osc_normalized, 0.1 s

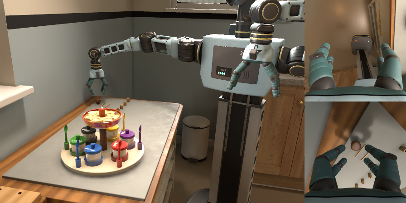R 127 -768 92, 0 1 -100, -80 60 0, 43, tips 19 -30 131, 19 30 131, -19 30 131, -19 -30 131. L 411 139 335, 0 0 -100, 0 -100 0, 112, tips 19 66 131, 19 -66 131, -19 -66 131, -19 66 131. Base. Camera 1254 290 561, -81 -49 -33, -52 85 2

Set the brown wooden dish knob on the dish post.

[0.000, -0.003, -0.012, 0.000, 0.000, 0.000, 0.22, 0.000, 0.000, 0.000, 0.000, 0.000, 0.000, 0.000, 0.000, 0.000, 0.000, 0.000, 0.000, 0.000, 0.000, 0.000, 0.000, 0.000, 0.000, -1.00, 0.000, 0.000, 0.000, 0.000, 0.000, 0.000, 0.000, 0.000, 0.000, 0.000, 0.000, 0.000, 0.000, 0.000, 0.000]
